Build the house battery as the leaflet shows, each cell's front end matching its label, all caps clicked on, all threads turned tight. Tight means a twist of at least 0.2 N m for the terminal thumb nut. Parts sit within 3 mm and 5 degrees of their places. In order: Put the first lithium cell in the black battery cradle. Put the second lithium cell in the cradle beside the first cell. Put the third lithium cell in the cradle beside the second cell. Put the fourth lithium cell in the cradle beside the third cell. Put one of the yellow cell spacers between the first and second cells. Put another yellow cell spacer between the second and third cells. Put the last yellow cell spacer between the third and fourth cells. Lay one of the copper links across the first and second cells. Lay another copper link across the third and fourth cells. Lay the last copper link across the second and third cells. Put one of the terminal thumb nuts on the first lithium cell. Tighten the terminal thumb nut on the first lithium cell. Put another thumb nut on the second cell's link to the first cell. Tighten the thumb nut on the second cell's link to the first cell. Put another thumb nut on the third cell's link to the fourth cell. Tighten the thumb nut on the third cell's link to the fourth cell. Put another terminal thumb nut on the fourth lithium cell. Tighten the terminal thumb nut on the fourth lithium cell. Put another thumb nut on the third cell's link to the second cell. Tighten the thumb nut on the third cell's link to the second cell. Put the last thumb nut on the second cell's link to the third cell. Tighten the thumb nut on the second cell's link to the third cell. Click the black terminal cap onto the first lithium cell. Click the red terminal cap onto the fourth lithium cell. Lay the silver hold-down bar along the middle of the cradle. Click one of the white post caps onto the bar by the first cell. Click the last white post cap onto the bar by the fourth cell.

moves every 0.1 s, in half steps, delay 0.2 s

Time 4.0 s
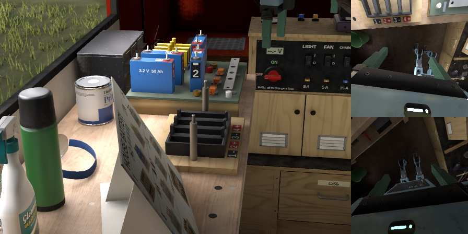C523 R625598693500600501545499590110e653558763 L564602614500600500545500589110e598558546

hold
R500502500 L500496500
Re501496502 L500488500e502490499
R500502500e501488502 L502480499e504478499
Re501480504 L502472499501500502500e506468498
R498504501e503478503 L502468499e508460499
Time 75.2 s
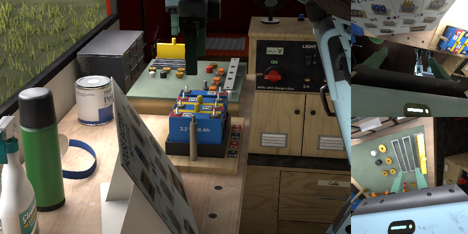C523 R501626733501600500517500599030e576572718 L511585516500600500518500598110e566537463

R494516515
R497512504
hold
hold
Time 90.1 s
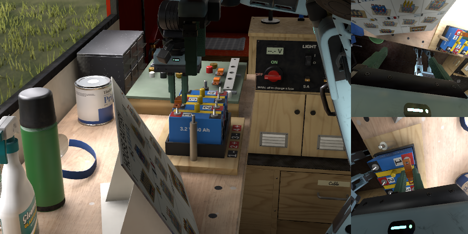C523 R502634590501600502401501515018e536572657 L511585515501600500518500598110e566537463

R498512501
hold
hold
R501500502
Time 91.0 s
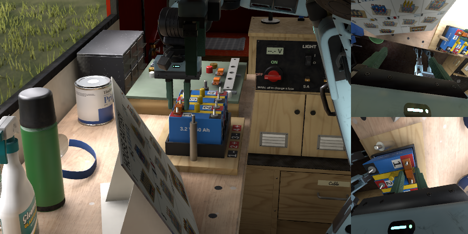C523 R502637590501600501401501515029e536575658 L511585516501600500518500598110e566537463

R499488498
R500472500
R503452510e506466506
R508442523e510462522
R520456553e516470553
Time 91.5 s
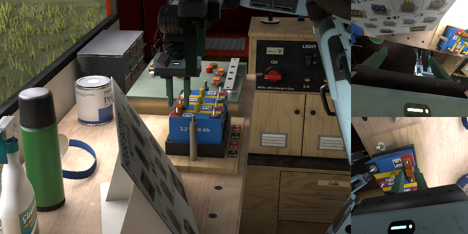C523 R502634590501600501401501515029e536573658 L511585515501600500518500598110e566537463

R530482584500500500500
R536502610
R540512622
R544516626500502500500e556508618
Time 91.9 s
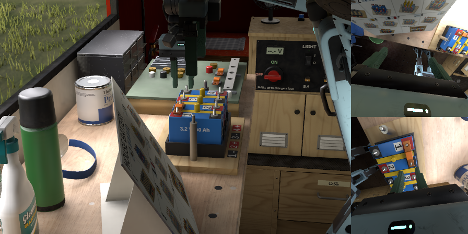C523 R506626600500600501401500515029e540567669 L511585515500600500518500598110e566537463

R545516628500502500504e568506615
R544516626e575510607
R543516627500500500493e584520602
R543516627e593520595
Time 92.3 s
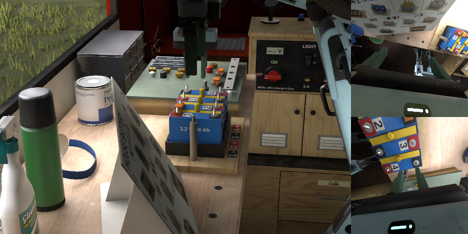C523 R515628627500600501401500516033e551569694 L511585516500600500518500598110e566537463

R543514627502502499500e598518583
R544516626e605520575
R542518623e606528565
R537520612500500500500e601528551
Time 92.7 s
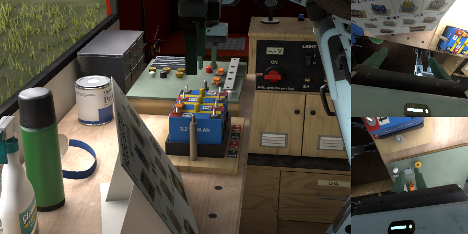C523 R524632654500600501401500516026e571573715 L511585516500600500518500598110e566537463

R532528592e584526536
R518534558e552514519
R509538529e523514508
R500530509
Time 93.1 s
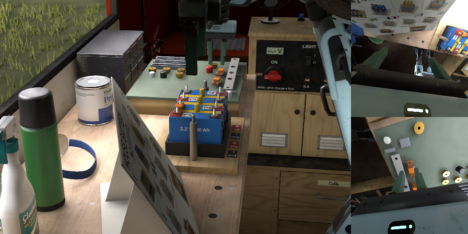C523 R532636678500600500401500516026e592579726 L511585516500600500518500598110e566537463

R499520503
R500510500500502500500
hold
R500500500
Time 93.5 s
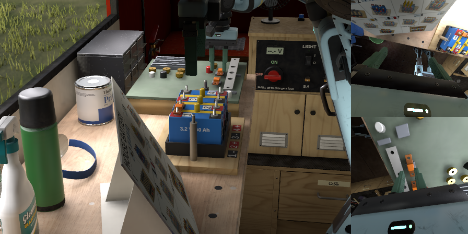C523 R533643682500600500401500516026e595581727 L511585515501600500518500598110e566537463

hold
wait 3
R497508499500500500504
R495518498
R495530498
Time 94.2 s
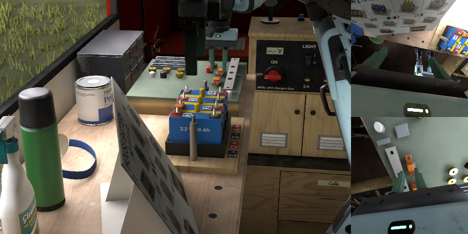C523 R533643682500600500401500517026e595581727 L511585516501600500518500598110e566537463

R496534500
R497530499
R498518501
R500510500
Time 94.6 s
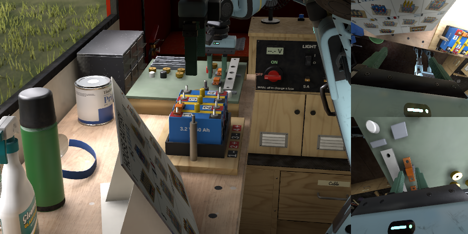C523 R532650681501600500401501517030e594583727 L511585516501600500518500598110e566537463

R500504500500500500470
R500500500
hold
hold
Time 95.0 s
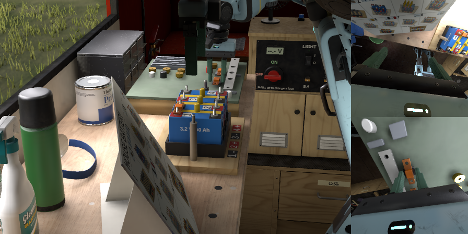C523 R532652681501600500401501517022e593584727 L511585515501600500518500598110e566537463

R500496500
R500488500
R499474498
R495452487
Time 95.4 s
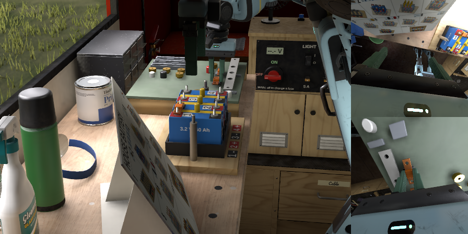C523 R532651681501600500401501517018e593584727 L511585516501600500518500598110e566537463

R490436469e476470490
R477438437500498500500
R463450408
R456458392
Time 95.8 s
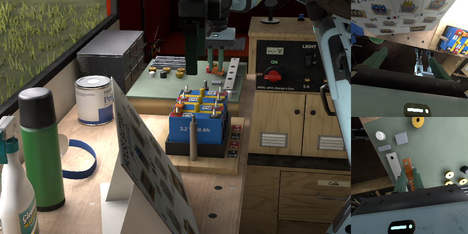C523 R531640677500600500401500517018e591580726 L511585516500600500518500598110e566537463

R453460386e397466433
R454460384500498500500e401464424
R455460385e409468418
R454460384500498500500e417468411
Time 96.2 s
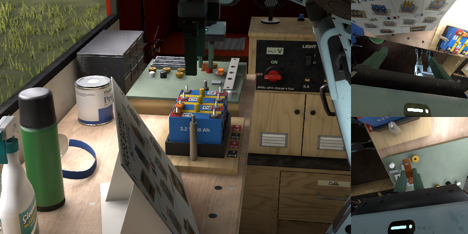C523 R521631654500600501401500516018e572574716 L510585516501600500518500598110e566537463

R454464388
R457466393
R462478407
R472502433500500500500
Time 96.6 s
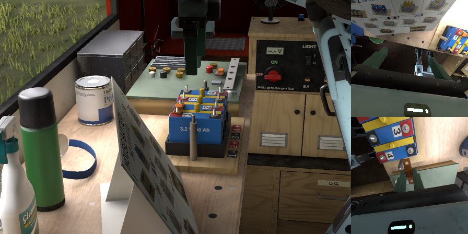C523 R511623629501600502401501515018e553567697 L511585515501600500518500598110e566537463

R484526459
R492534482
R497528495e495508496
R500520500
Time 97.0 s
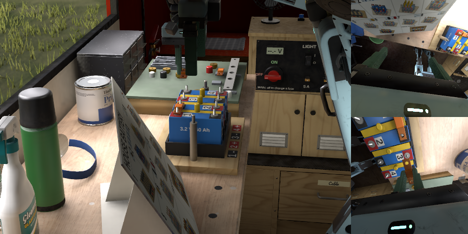C523 R506624616501600502401501515018e545567683 L511585515501600500518500598110e566537463

R501514502
hold
hold
R500500500
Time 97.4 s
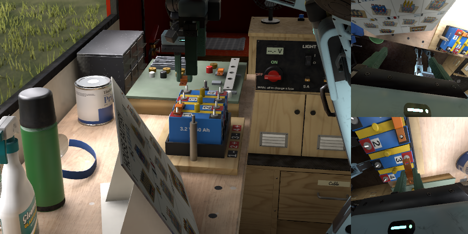C523 R506628616501600502401500515018e544569682 L511585515500600500518500598110e566537463

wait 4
R502508499
R502518499
R502524499498498501500
R502522499
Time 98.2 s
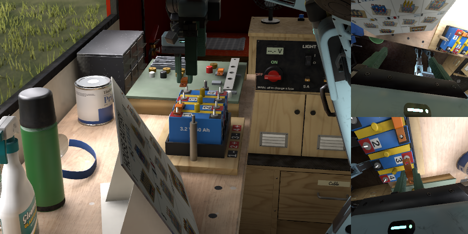C523 R506630616501600502401500515018e544569682 L511585515501600500518500598110e566537463

R503522501
R500522500
R498520501
R500516500
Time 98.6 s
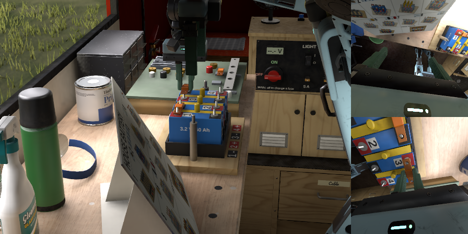C523 R507635616500600501401500514018e544572683 L511585516501600500518500598110e566537463

R500510500
hold
hold
R500502500500500500511
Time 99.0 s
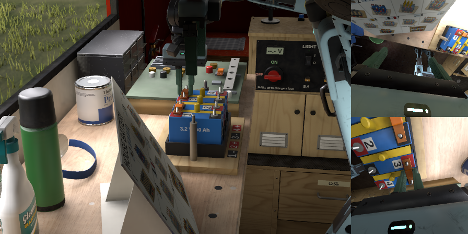C523 R506637616500600501401500514018e543574683 L511585515500600500518500598110e566537463

hold
hold
hold
R500492500
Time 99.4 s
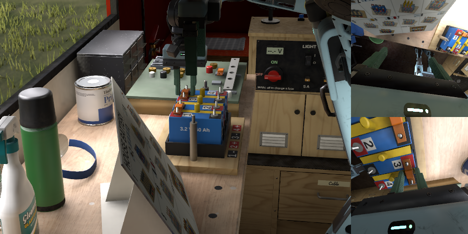C523 R506638616500600501401500514029e543574683 L511585515501600500518500598110e566537463

R500482500
R500464504e505476502
R504446511e511466508
R512446530
R523470558
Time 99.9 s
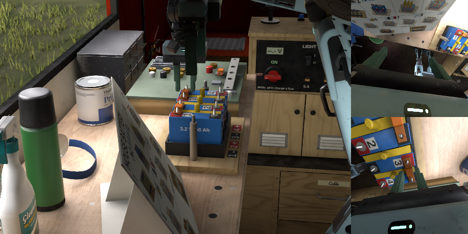C523 R507634616500600501401500514029e544572683 L511585515501600500518500598110e566537463

R530494588500502500500
R537512608e563508589
R541520619e573514592
R542520621e584518591
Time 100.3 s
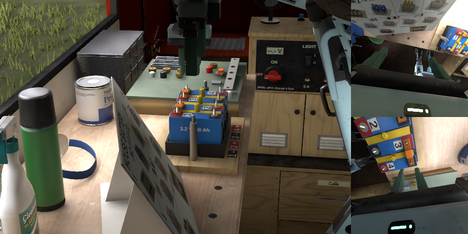C523 R511626628500600501401500515029e551569694 L511585515501600500518500598110e566537463

R543522623502502499505e589522583
R542518621e596520575
R542524621500502500493e600526566
R542522621e605528558
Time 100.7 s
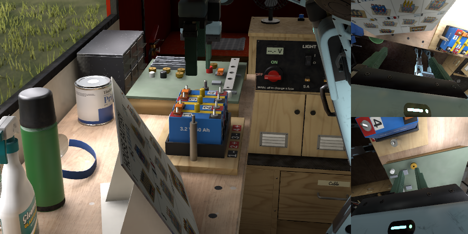C523 R519630654500600501401500516034e569572713 L511585516500600500518500598110e566537463

R542520621e603524546
R542522621
R539518613502502499500
R536520599
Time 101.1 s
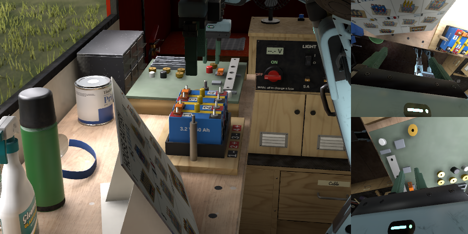C523 R529635680500600500401500516027e591578726 L511585516501600500518500598110e566537463

R524516573
R515520549
R508522527
R504520511
